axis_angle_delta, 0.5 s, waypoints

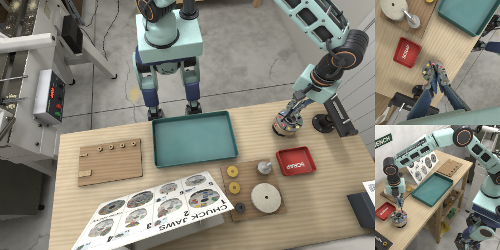R 460 413 171, 1 0 -100, -74 -67 0, 4. Base. Camera 740 9 809, -41 5 -91, 16 99 -2

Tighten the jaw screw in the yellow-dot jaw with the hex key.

position: 0.3 0.3 1.7; rotation: -0.01 0.01 1.00 47.4; gripper: 0.0
base: 0.0 0.0 0.0
